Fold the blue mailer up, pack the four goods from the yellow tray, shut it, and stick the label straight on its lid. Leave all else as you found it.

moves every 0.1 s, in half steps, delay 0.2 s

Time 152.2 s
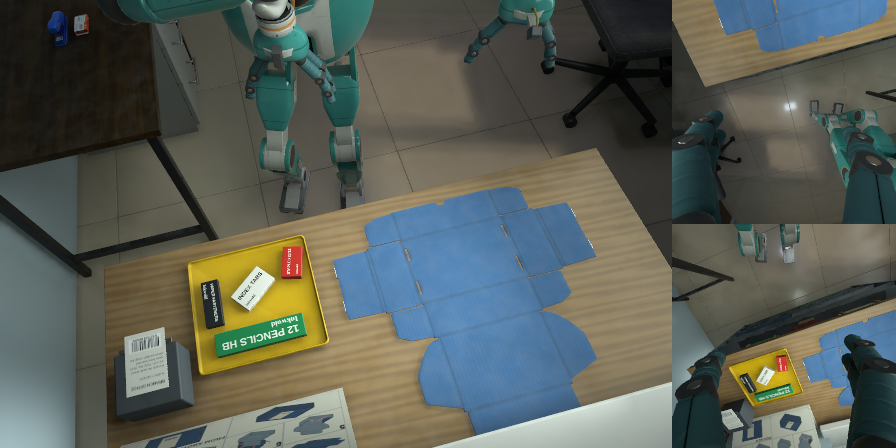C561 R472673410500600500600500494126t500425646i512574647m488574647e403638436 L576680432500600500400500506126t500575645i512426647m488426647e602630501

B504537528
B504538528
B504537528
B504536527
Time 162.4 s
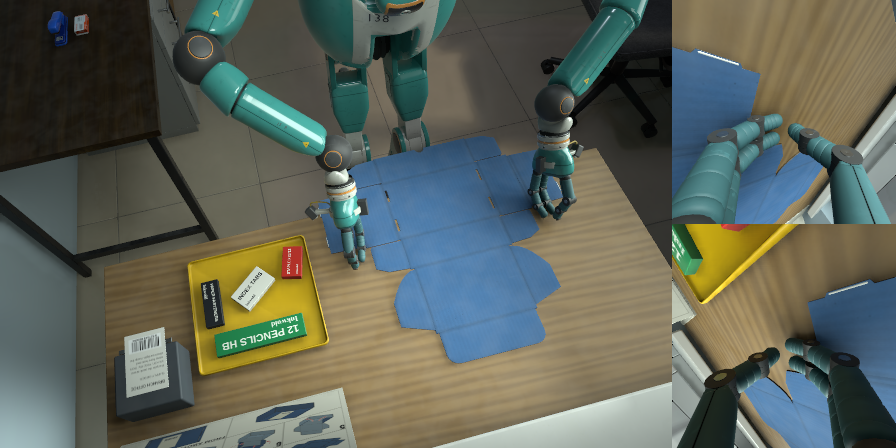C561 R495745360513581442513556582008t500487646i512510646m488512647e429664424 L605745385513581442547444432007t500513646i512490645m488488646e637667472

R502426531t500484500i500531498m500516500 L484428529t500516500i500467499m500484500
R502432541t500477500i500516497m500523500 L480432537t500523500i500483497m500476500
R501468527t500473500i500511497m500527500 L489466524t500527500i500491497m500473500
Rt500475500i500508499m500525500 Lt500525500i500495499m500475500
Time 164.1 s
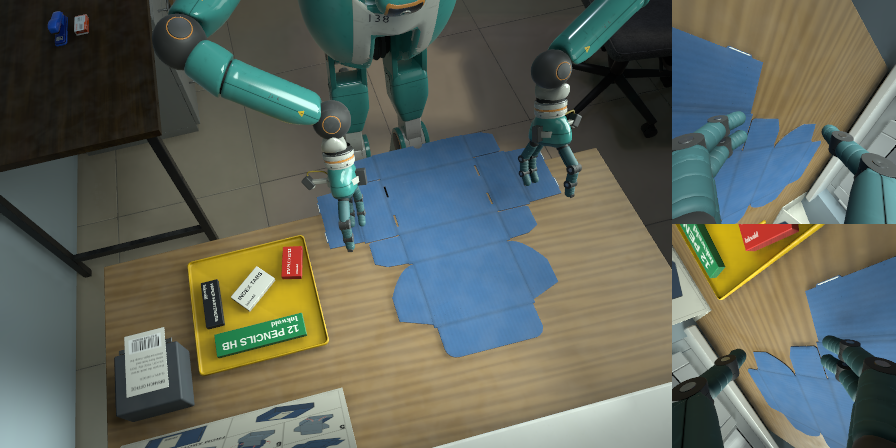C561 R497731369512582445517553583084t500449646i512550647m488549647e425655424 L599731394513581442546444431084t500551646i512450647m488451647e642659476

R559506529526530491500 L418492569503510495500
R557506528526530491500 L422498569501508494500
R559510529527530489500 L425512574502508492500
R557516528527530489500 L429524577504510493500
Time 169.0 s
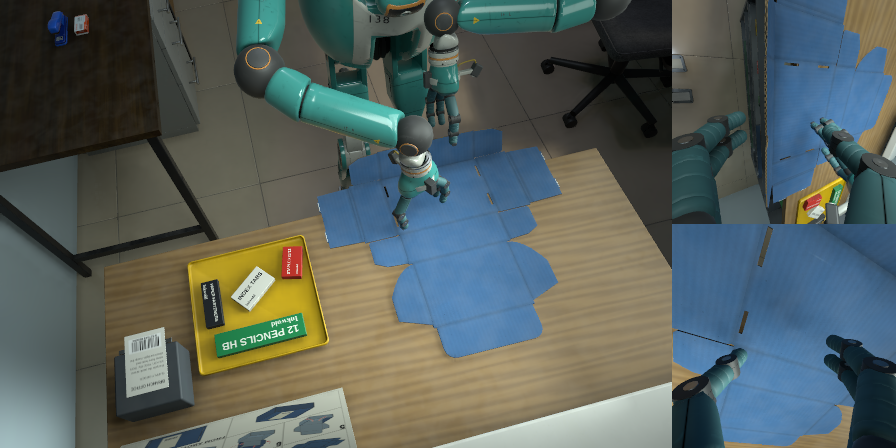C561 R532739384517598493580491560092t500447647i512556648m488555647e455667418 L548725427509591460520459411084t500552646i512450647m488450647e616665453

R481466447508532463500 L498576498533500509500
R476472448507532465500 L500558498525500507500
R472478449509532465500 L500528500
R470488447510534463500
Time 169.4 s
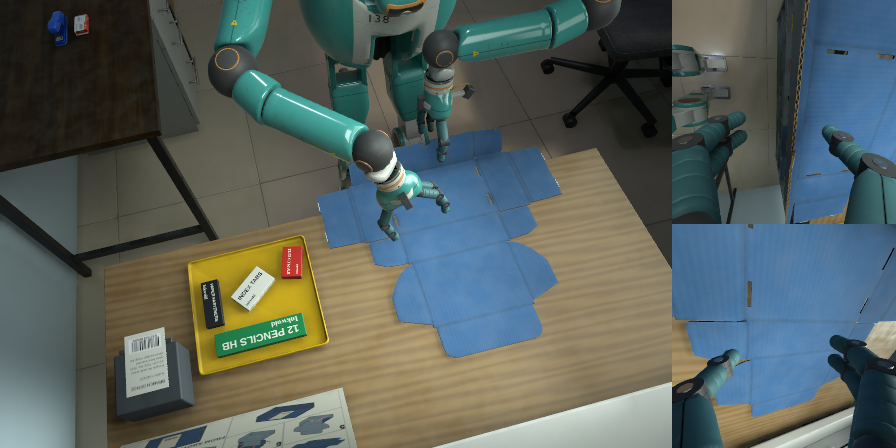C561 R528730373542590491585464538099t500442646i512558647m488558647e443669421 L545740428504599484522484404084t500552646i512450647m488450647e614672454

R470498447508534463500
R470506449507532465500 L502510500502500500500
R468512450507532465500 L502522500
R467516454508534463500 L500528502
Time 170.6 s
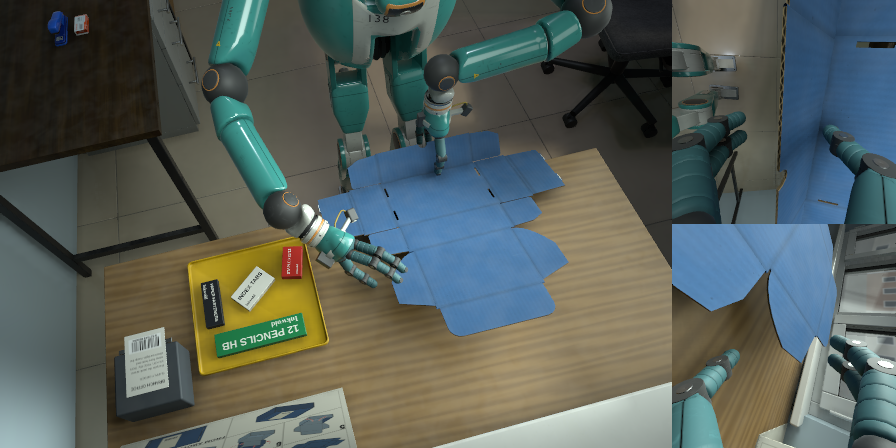C561 R509731343579545459541411480099t500441646i512558647m488558647e433692434 L545750428502599489522489403085t500552646i512450647m488450647e613677456

R575506491e557496481
R575502495
R575500502 Lt500498500
R558500506 Lt500498499
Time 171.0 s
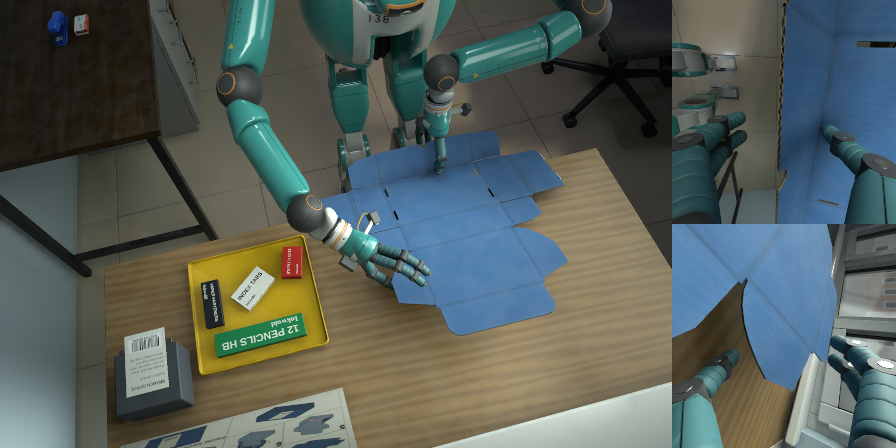C561 R522732341579545459541411479099t500441646i512558647m488558647e443691430 L545750429502599489522489403084t500551646i512450647m488450647e613678456

R526500501
hold
hold
R500502502 Lt500501501
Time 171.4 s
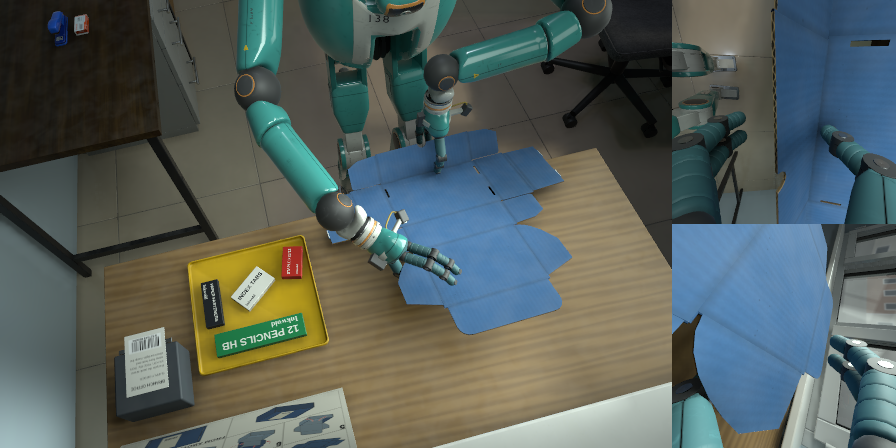C561 R534731341579546459541411479100t500441646i512558647m488558647e451690428 L545750429502599490522489403082t500550645i512450647m488450647e613678456

hold
hold
Lt500502500
L500502502t500502500
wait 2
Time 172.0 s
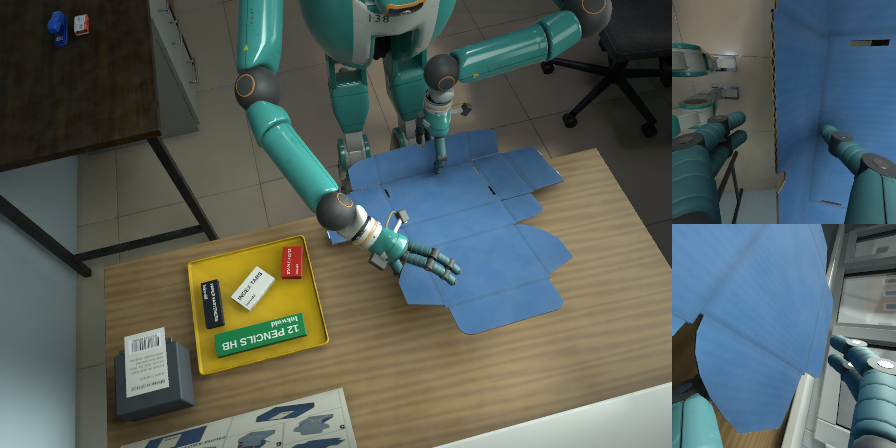C561 R534731341579546459541411479100t500441646i512558647m488558647e451690428 L545750429502599490522489403082t500550645i512450647m488450647e613678456

hold
hold
L500486498
L501472496t500502500
L501464496t500501500
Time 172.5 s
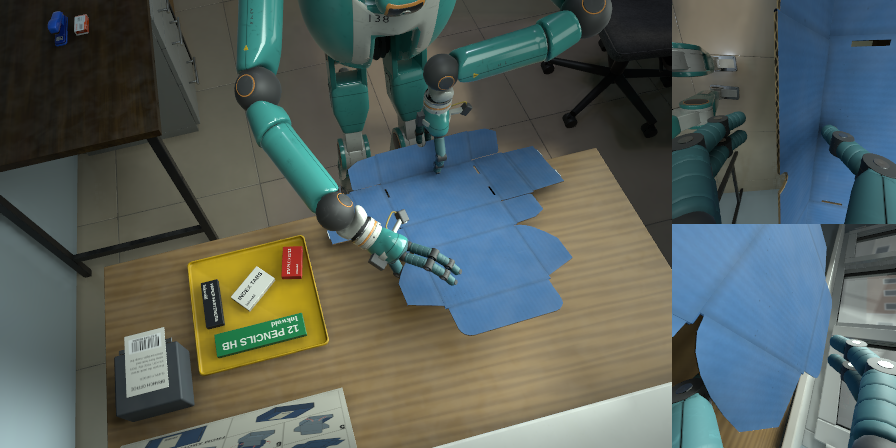C561 R534732341579546459541411479100t500441646i512558647m488558647e451690428 L545750429502599490522490403084t500551645i512450647m488450647e613678456

L500462498500498500500t500499500
L504448491496486507500t500499500
L510434482492470517500
Rt500499500 L513428476492464521500
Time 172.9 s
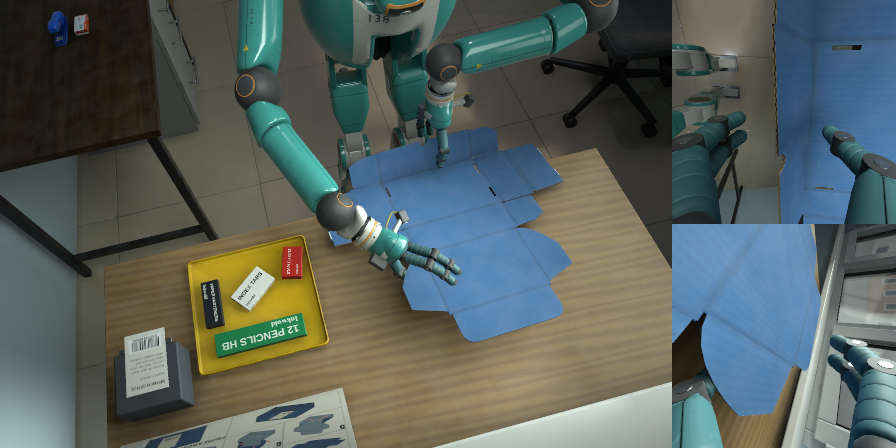C561 R534731341579545459541411479100t500441646i512558647m488558647e451690428 L545742428502599489524489403084t500552645i512450647m488450647e614674455

L514432474491462523500
L518444465489462522500
L526460454490462520500
L532488445492464521500
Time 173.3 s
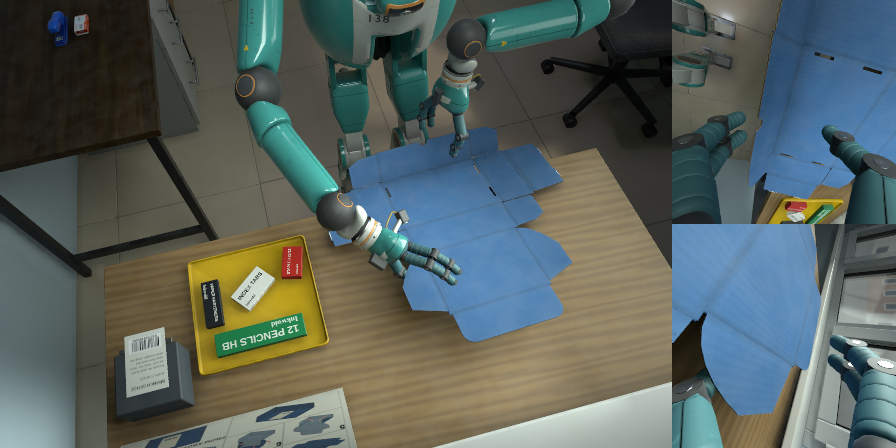C561 R534731341579545459541411479100t500440646i512558647m488558647e451690428 L548726422490598481551488415084t500551645i512450647m488450647e622669458

L535512440492464521500
L536526438490462520500
Rt500501500 L535532440490462520500
L529542451489464522500
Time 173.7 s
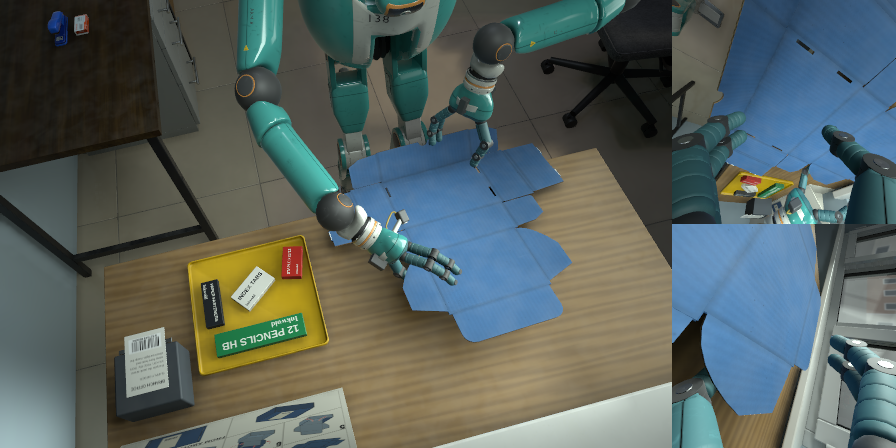C561 R534732341579546459541411479101t500440646i512558647m488558647e451690428 L556726408482593468577493436084t500551645i512450647m488450647e630672465

L523556460489462522500
L516566471490462520500
L510568480490466518500
L506554491493478513500
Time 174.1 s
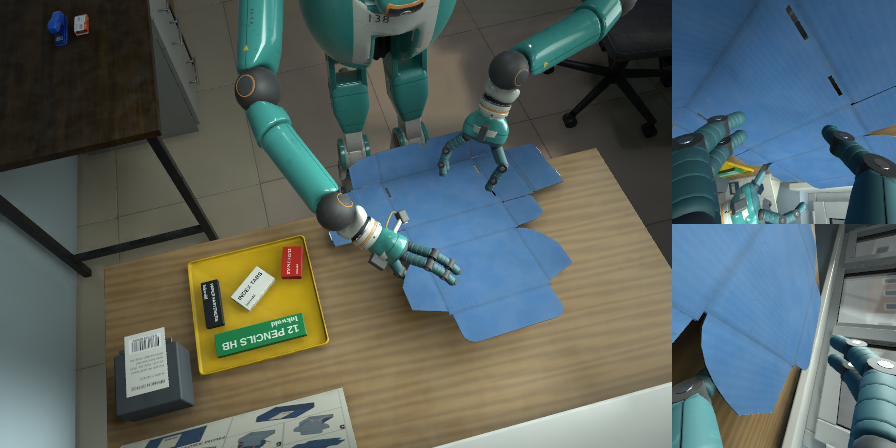C561 R534732341579546459541411479100t500441646i512558647m488558647e451690428 L560735399478587457591502458084t500551645i512450647m488450647e631679470

L500536498
L500532500
L500534502
Rt500501500 L499530504
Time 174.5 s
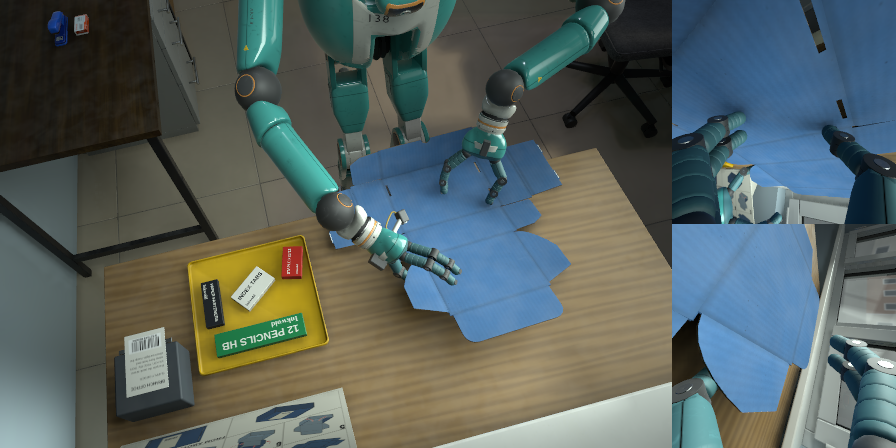C561 R534732341579545459541411480100t500440645i512558647m488558647e451690428 L561745397478583449595507470084t500551645i512450647m488450647e629689475

hold
hold
Lt500499501
hold
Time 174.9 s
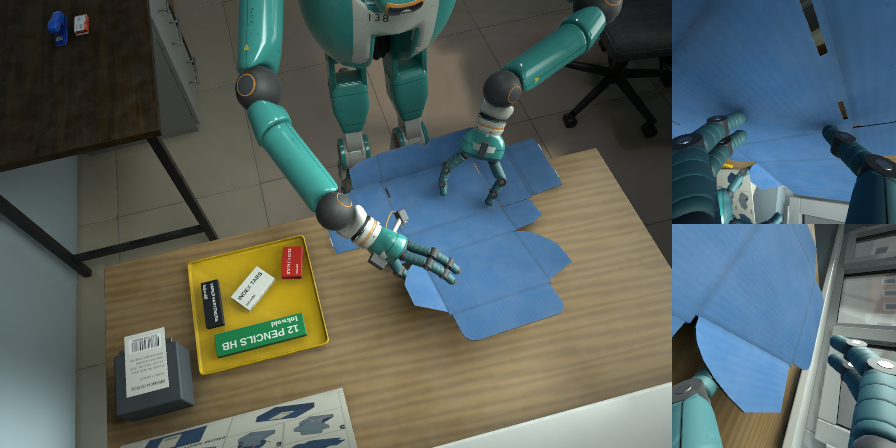C561 R534732342579545459540411480101t500440645i512558647m488558647e451690428 L561746397479583448595505470084t500552645i512450646m488450647e629690476

R503496496
R519490498504494501500t500502500
R534484505504484503500 Lt500499502
R530474525486472507500 Lt500498502i500499501
R513468546467460509500
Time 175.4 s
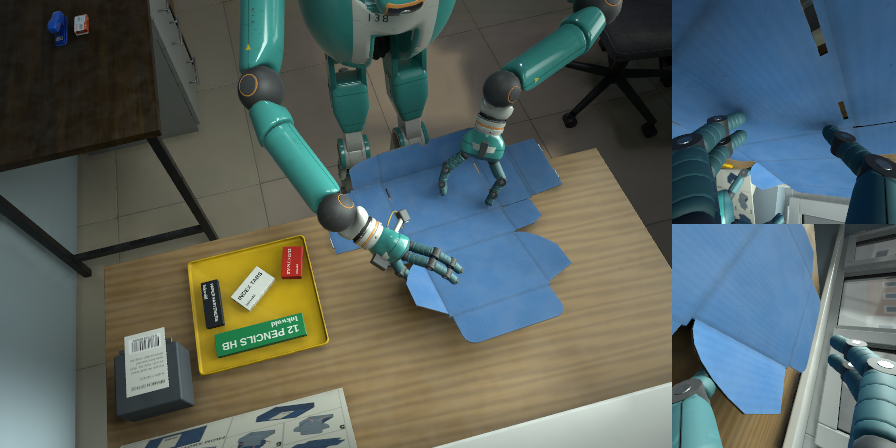C561 R536731342580546463541411480101t500440645i512558647m488558647e452690428 L561746397479583448595505470085t500552645i512450646m488450647e629690475

R501470562457448511500 L501528504
R497476565452444512500t500504502e460500506
R494488556459452512500
R495496544467462509500
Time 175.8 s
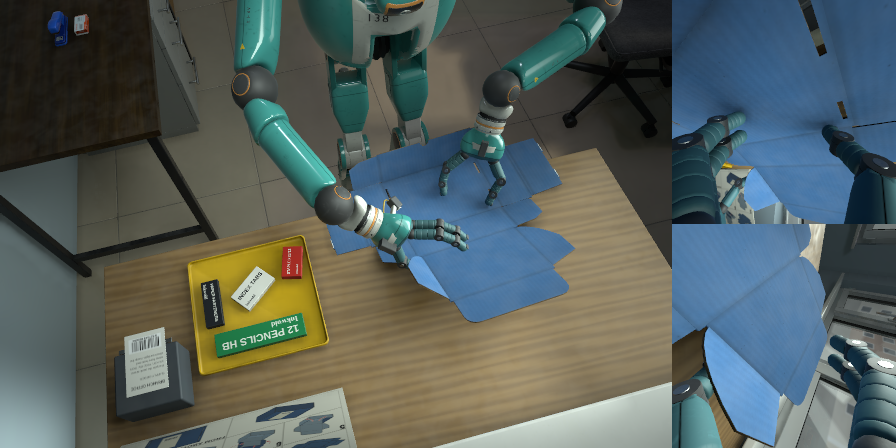C561 R537725353586545478549415518102t500439645i512558647m488558647e449690428 L561746397480583448595505470084t500551646i512450647m488450647e629690476

R496500540470466508500t500505501
R494502540470468508500
R494506538470468508500t500506501 Lt500499500
R493510533472468508500
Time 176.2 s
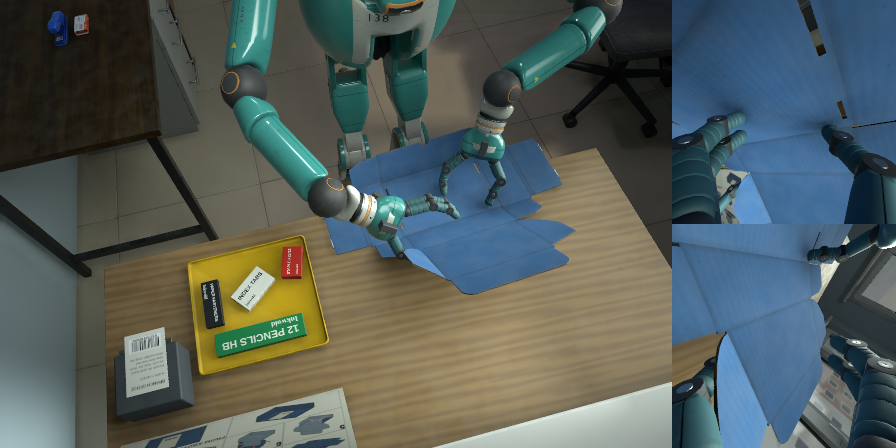C561 R535724362587547490545428553102t500439646i512558647m488558647e444690429 L562746397480583448595505470084t500551646i512450647m488450647e629690476

R493512533471468510500t500506500
R491512533469468510500
R491514533470470508500t500506500
R491516531472472508500
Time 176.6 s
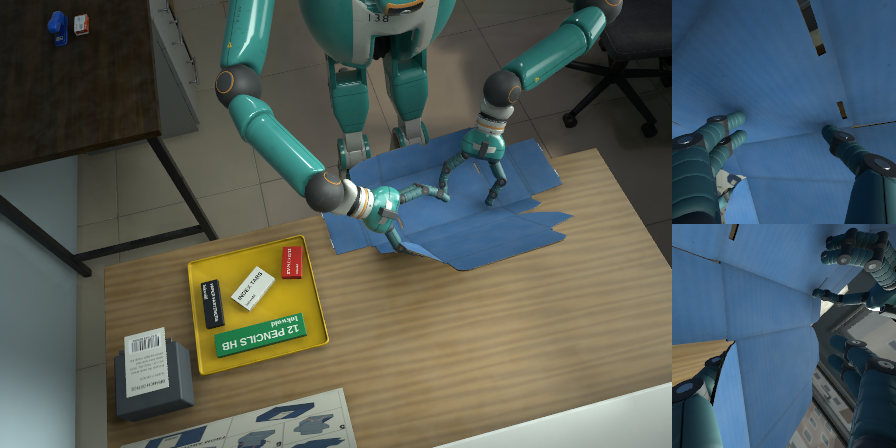C561 R533726369585552499534447577101t500440646i512558647m488558647e441690430 L562746397479583448595505470084t500551645i512450647m488450647e629690476

R492518529470472508500
R492522529468470508500
R491528535461468510500
R488530536453466511500e468504514
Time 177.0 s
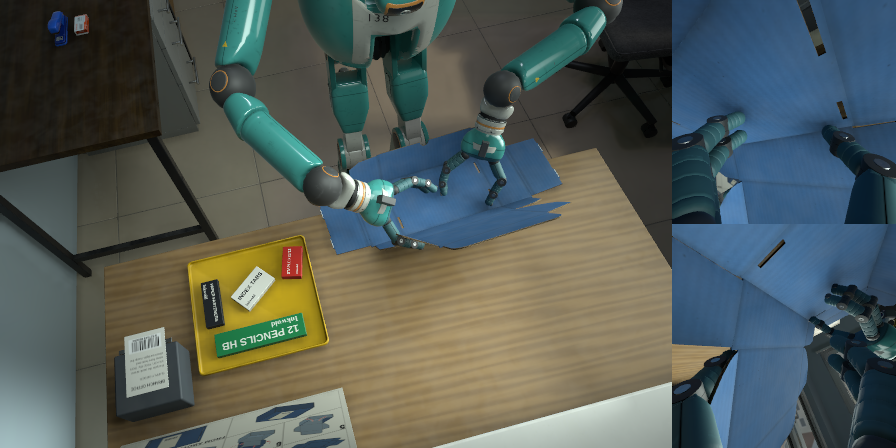C561 R530729375582557503519469593100t500440645i512558647m488558647e437691432 L562746397479583448595505470084t500551645i512450647m488450647e629690476

R493534533450472506500e467512522
R500536529453480498500t500507502
R505532524464488495500
R508528520475494495500t500508502 Lt500498501
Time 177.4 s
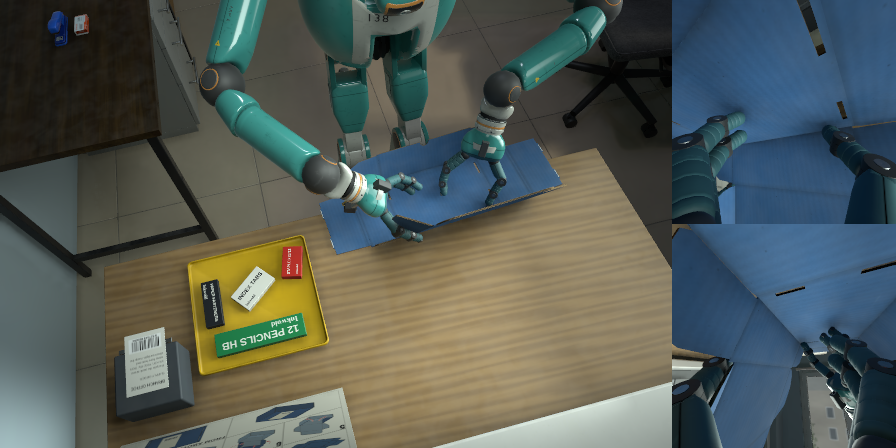C561 R527734381579562497500504600102t500439644i512558647m488558647e431693435 L562746397479583448595505470084t500551645i512450647m488450647e629690476

R511524517484498497500t500510503
R513522517494498499500
R513526515t500511503 Li500500501
R510532512t500512502
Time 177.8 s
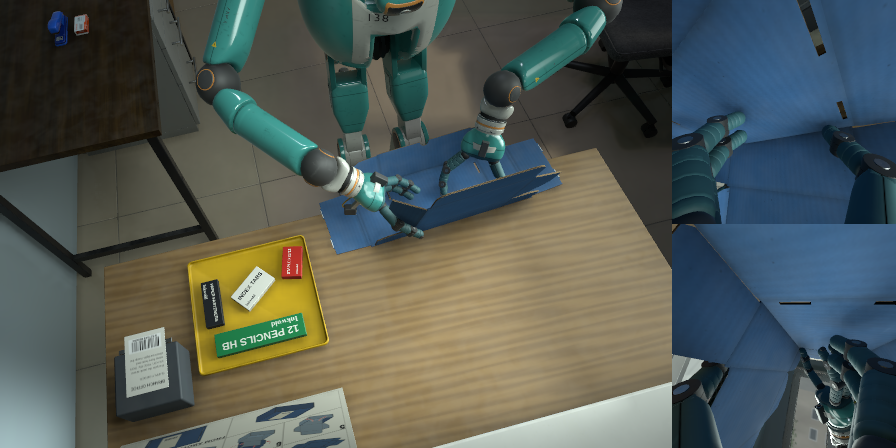C561 R528737383581557488499523597103t500437645i512558647m488558647e427698441 L562746397479583448595505470084t500551645i512450647m488450647e629689476

R508534510
R505528505t500508501 Li500501500
R505526505t500505501
Rt500503501i500501500
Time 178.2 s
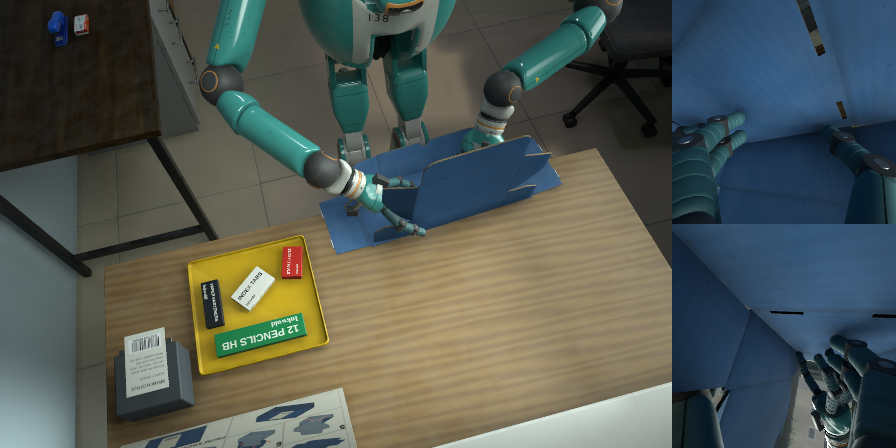C561 R529740384582556489498523597095t500446646i512558647m488558647e428700442 L562746397479583448595505470084t500551645i512450647m488450647e629690476

Rt500501500 Lt500498501
Rt500501500
R503524505t500500499 L499522504
Rt500499500 L499498504
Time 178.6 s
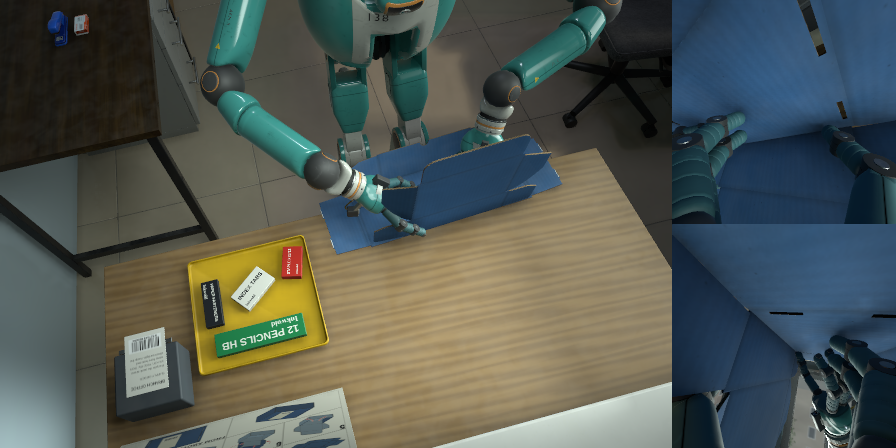C561 R529740384582557490497522598095t500445646i512557646m488558647e429700442 L561746397479583448595505470084t500551645i512450646m488450647e629690476

Ri500502501 L504468503t500494501i500505501m500503500
Rt500499501 L512426501506502511500t500495500i500505500m500509500
L524400503508504518500i500505500m500504499
L533412529512504519500i500504499m500504499
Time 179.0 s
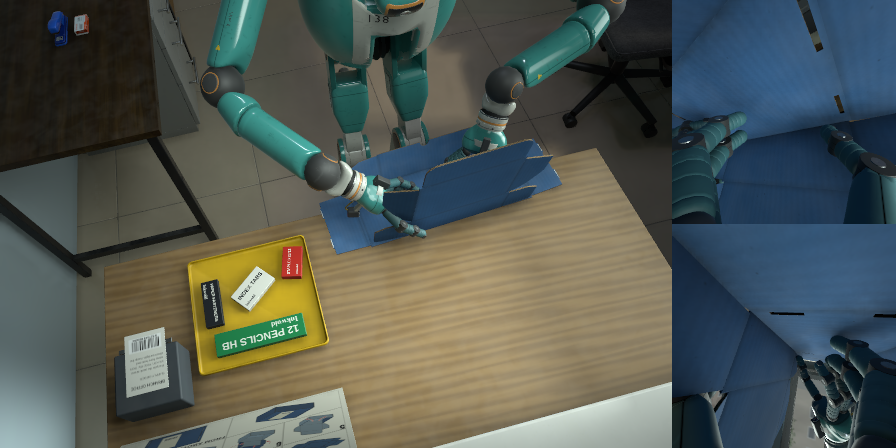C561 R529741384582557491497521598098t500443646i512558646m488558647e429700442 L562741398478584450595507470079t500548646i512452647m488451647e630688475

Rt500501500 L537432557512504519500t500499500i500504500m500503500
L539458578510502519500t500499499m500503500e561458570
L539476588510502520500t500497499
Rt500501500 L536484593510504520500
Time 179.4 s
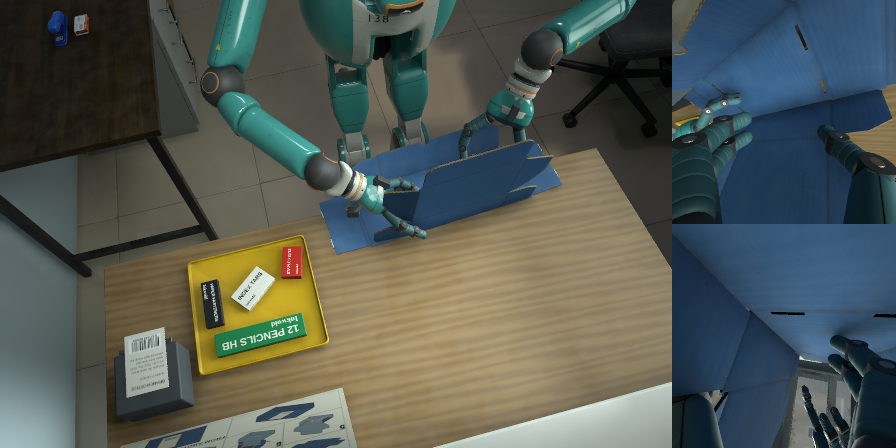C561 R529740384582557491497521598100t500441646i512558646m488558647e429699442 L570722409464583457592524469071t500546646i512458646m488458647e644674485

L534488593510504519500t500495500i500505500m500505500
L518504592510502519500t500485499i500512499m500512499
L498520589512502519500t500499500i500500499m500499500
L480536584512502519500i500497500m500497500
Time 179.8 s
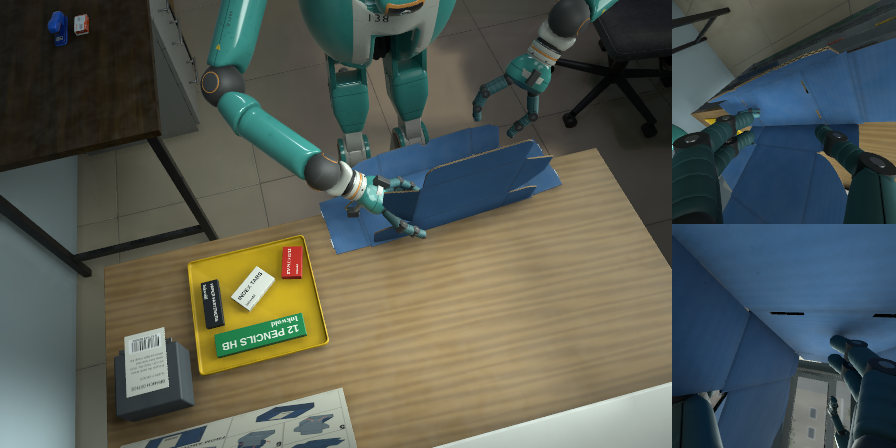C561 R529740384582557491496521598100t500441645i512558647m488558647e429699442 L576719427453580463588537470065t500542645i512460647m488460647e653667500

L470546573510504519500
Ri500502501 L463552568510504520500m500497500
L461556557510502520500
L463566521510502519500i500499500
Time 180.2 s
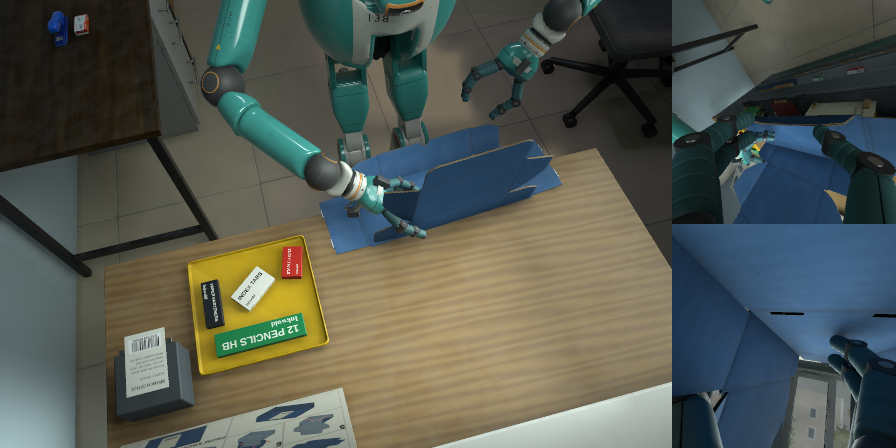C561 R529740384582557491496521598100t500441645i512558647m488558647e429699442 L570726445441575471581552472064t500541645i512460646m488460646e656666513

L474566478509502516500
Ri500503500 L519522441506502509500
L558470420
L548454426
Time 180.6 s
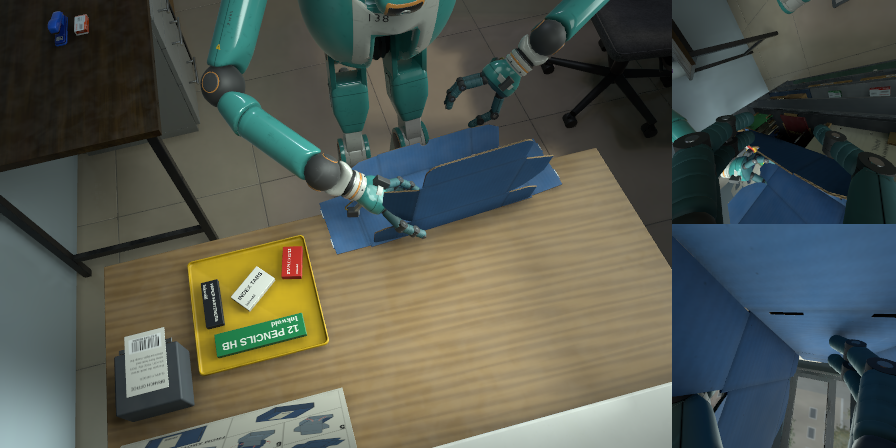C561 R529740384582557491496521598100t500441645i512557647m488558647e429699441 L563739447431568477572564475066t500542645i512459646m488459646e652678514

R503524507496502501500 L514466444
L491478453
L480482457
L471488463
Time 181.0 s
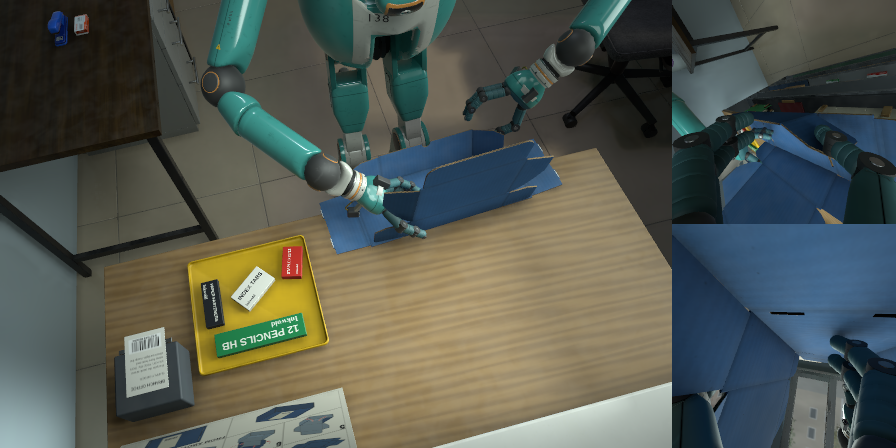C561 R529740384582557491497521598100t500441645i512558647m488558647e429699441 L571730433431568477572565475067t500543645i512459646m488459646e652676507

L465492470
Rt500500501 L459496479t500498501e485508464
Ri500503500 L458502487e486508468
L458506495e487512477
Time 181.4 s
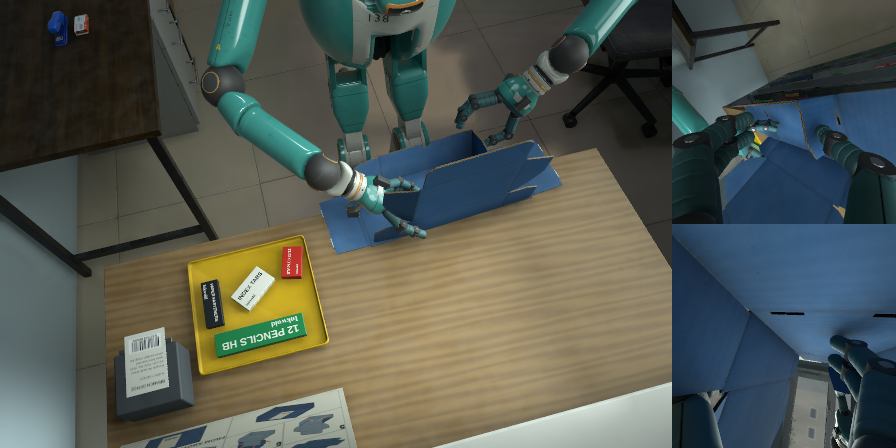C561 R529740384582557491497521598100t500441645i512558647m488558647e429699442 L564728425431568477572564475067t500543645i512459646m488459646e649678499

Rt500502500 L463510502
L479508504
L491504502
hold
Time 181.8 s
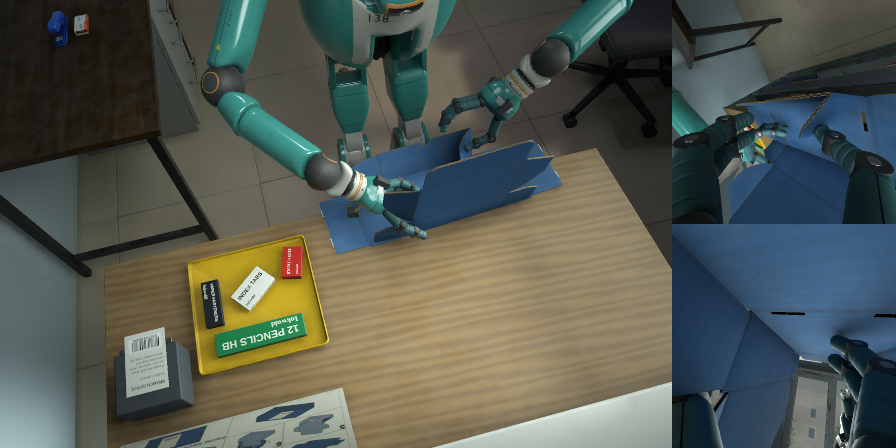C561 R529740384582557491497521598101t500440646i512558646m488558647e429699442 L556729425431569477572564475066t500542646i512459646m488459646e646680493

Lt500499499
Rt500502501
hold
hold
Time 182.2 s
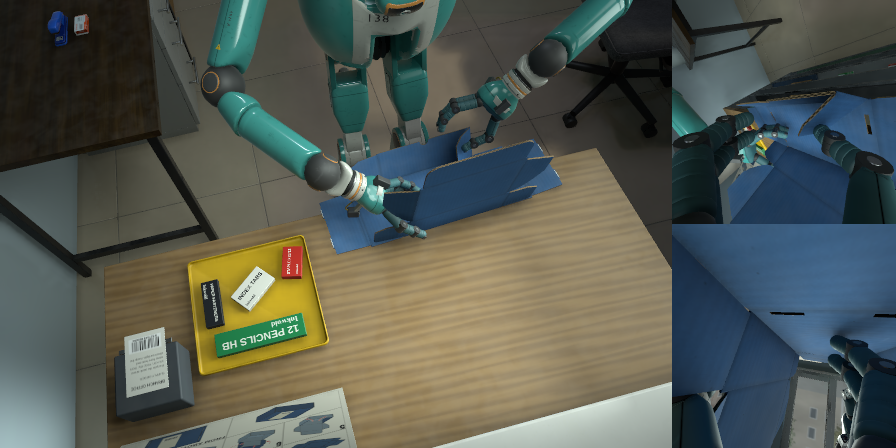C561 R529741384582557491497521598100t500441645i512558646m488558647e429699442 L555729425431569477572564475065t500542646i512459646m488459646e645681493

hold
Rt500502500 L521498496502500502500t500501500
L542494496
L554496505
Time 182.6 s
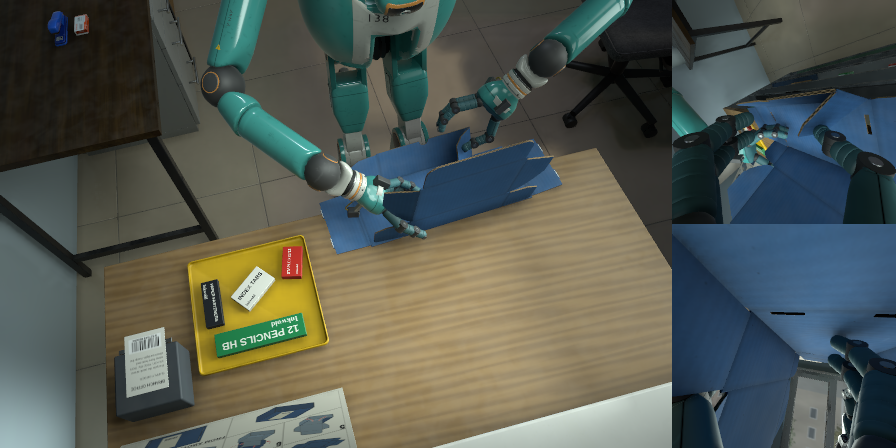C561 R529740384582557491497521598100t500441646i512558646m488558647e429699442 L557729425431568477572565475065t500541645i512459646m488459646e646680494

L557502510498500498500
L570506490493504492500
L581506466488508489500
Ri500503501 L583508448486508487500
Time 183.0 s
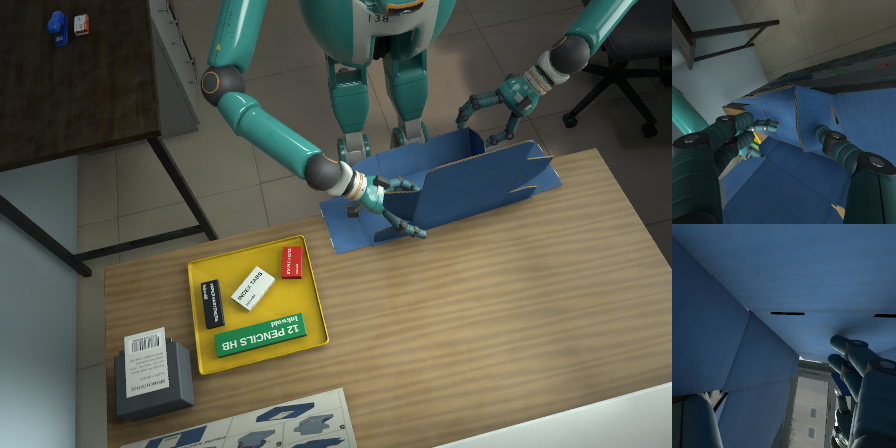C561 R529740384582557491497521598099t500441645i512558646m488558647e429699442 L568728426431569477573564474066t500542645i512459646m488459646e649678499

R501524506 L578508439485508485500
L570508431485508485500e491496467
L559508424485508485500
Rt500501500 L538514416485508485500
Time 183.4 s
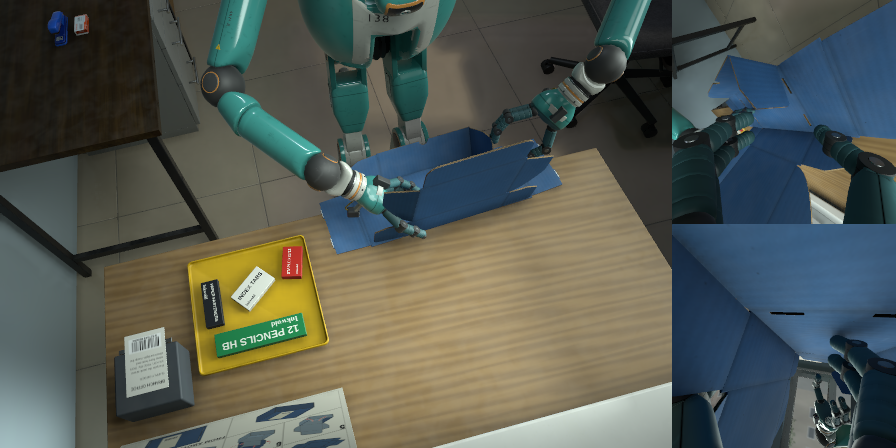C561 R529740384582557491497521598099t500441645i512558647m488558647e429699442 L585730414437573473576553463066t500542645i512459646m488459646e649676499

L513520417485508485500
L470526439485508485500
Rt500500501 L437526468486508487500
L448514514491504492500
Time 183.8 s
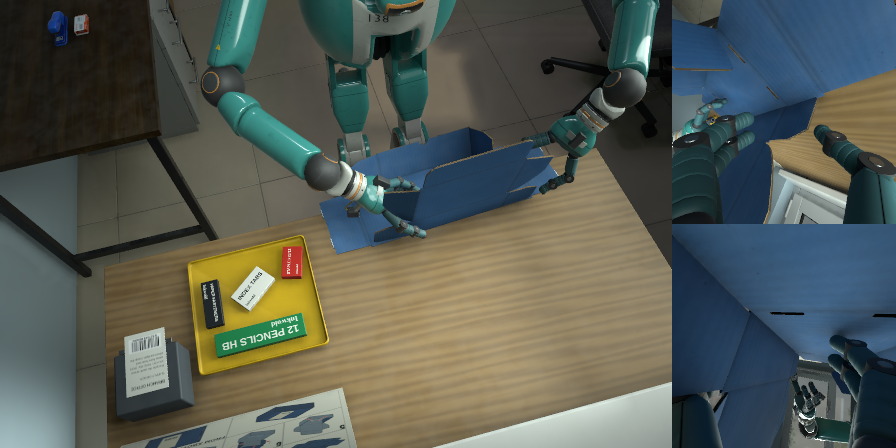C561 R529740384582557491496521598099t500442645i512558647m488558647e429699441 L592733397443576469578540452066t500542645i512459646m488459646e644678487

L476502546e522490531
Ri500503500 L487498552
L478498546
Rt500501500 L466500536
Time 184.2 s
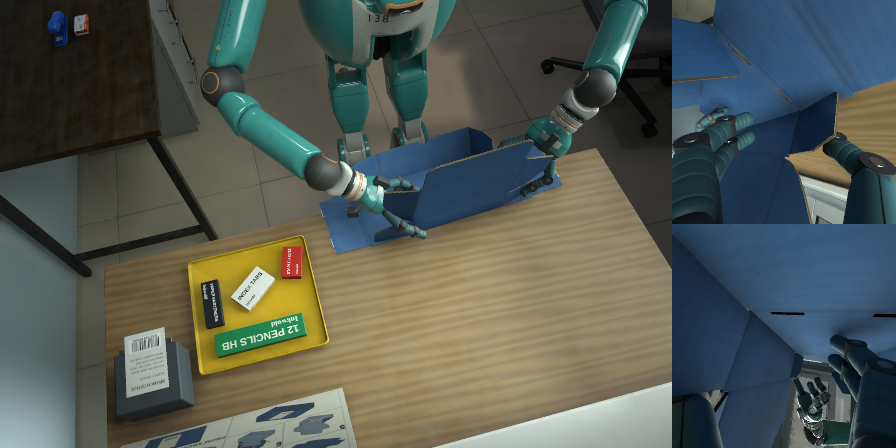C561 R529740384582557491496521598101t500440646i512558647m488558647e429699441 L582735401446577466579533448067t500543645i512459646m488459646e643680486

Ri500503500 L460500524t500498500
L456500515
L454500505t500497500
L454500494
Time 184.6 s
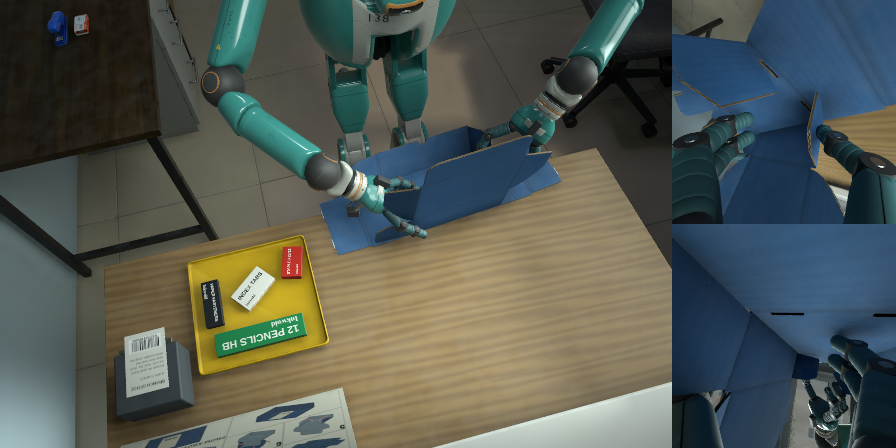C561 R529740384582557491496521598100t500441646i512558647m488558647e429699441 L575735408446577466579533448068t500544645i512459646m488459646e645679490

Ri500502500 L458500485500502500500t500496500
L462500476
Rt500501500 L471502473
Rt500501499 L483502482
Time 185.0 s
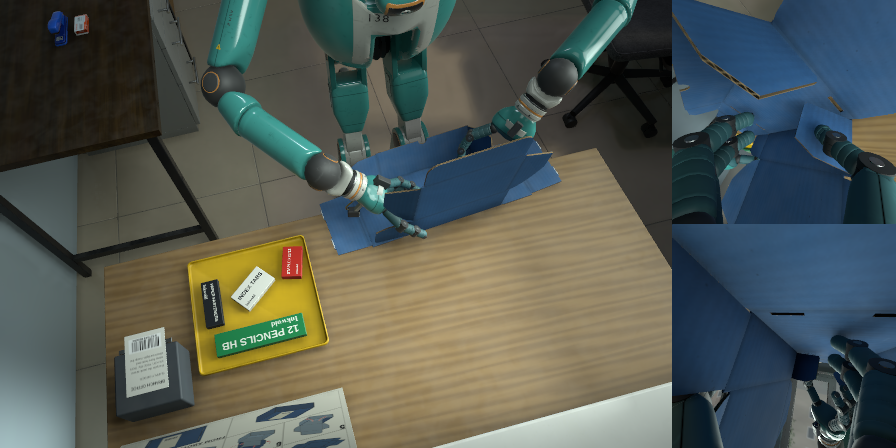C561 R529740384582557491496521598100t500441646i512559646m488558647e429699441 L564735405446577467579533447065t500542645i512459646m488459646e640682484

L497502493t500499501
L516502512t500500501
L532500525
L546500524t500501500
